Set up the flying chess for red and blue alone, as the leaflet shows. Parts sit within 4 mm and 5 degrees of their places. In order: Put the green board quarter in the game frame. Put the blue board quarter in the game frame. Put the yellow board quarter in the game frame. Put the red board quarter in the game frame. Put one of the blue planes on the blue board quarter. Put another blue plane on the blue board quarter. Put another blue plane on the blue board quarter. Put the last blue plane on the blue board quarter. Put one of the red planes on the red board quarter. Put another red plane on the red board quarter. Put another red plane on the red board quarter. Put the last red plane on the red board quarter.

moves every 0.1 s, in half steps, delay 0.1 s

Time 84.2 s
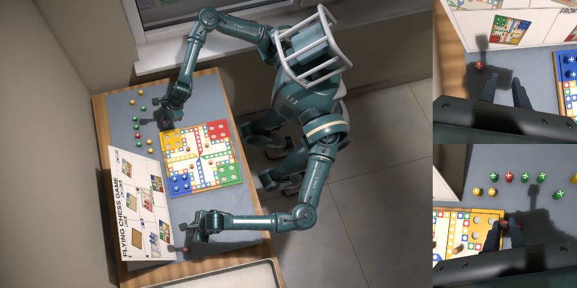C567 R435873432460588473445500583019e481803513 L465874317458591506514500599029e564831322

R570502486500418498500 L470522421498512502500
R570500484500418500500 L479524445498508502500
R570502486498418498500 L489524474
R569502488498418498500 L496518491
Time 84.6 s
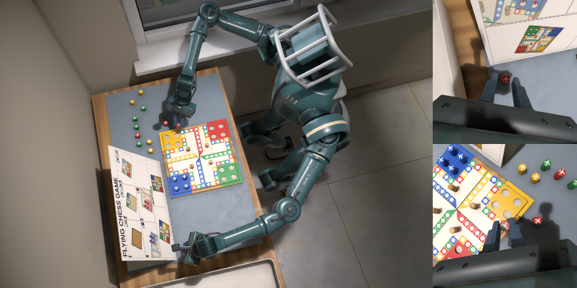C567 R452873428487588454404500528019e482809524 L459880302459591510522500597029e551832329

R571502488500418498500 L498508498500500500500
R574502487500418500500
R574502487498418500500
R577504488500418498500e490518468
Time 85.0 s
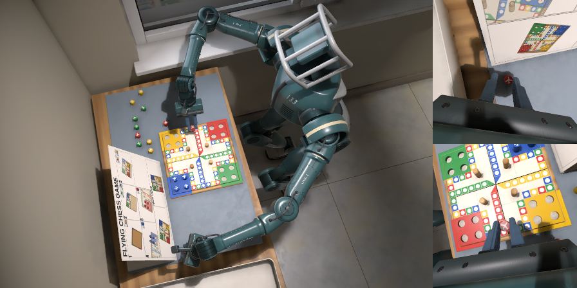C567 R468874426516587454406500467019e480816523 L459881302459591510523500597029e550833329

R579506488500420498500
R575514487500428500500
R565524491500442500500
R546528494500458500500
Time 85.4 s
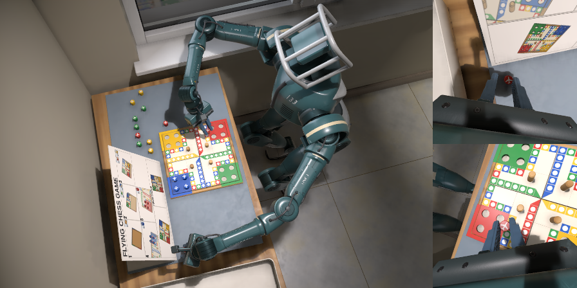C567 R485877423537588469436500423019e478820514 L459881302459591510523500597029e550833329

R521526498500476500500
R506520499500490500500
R500510500
hold
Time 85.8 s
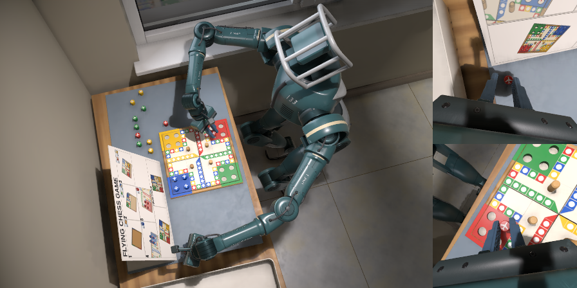C567 R488881423541588474446500416019e478823511 L459881302459591510523500597029e550833329

hold
hold
R500504502498500500500 L499504506
R498508502498502500500 L498508514
R498514502 L499516514
